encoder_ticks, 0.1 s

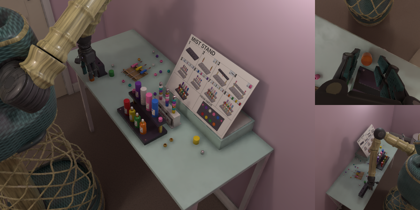R joints 123 -14 48 118 -73 -34 99, 438 200 833, 0 0 -100, -18 98 0, 48. Torso joints 657. Base. Camera 25 -1104 1901, 39 59 -71, 83 -55 0
3451,1890,2594,3393,1217,1662,3177,48,657,0,0,2048

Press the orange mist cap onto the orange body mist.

3419,1891,2588,3385,1170,1652,3207,40,657,0,0,2048
